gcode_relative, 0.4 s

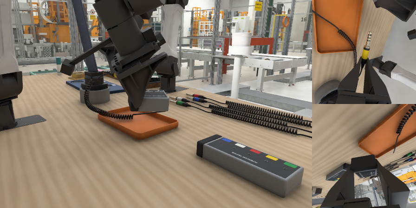R 352 -109 98, 15 44 -89, -85 51 11, 55. L 198 -45 128, 12 -64 -76, -3 -76 65, 13. Camera 752 -426 229, -70 66 -27, 69 73 1

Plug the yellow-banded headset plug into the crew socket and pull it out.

T1 G91 G1 X36.8 Y-4.3 Z-12.3 A-6.2 B0.7 C-27.5 S45.3
T2 G91 G1 X0.0 Y0.0 Z0.0 A0.0 B0.0 C0.0 S2.7
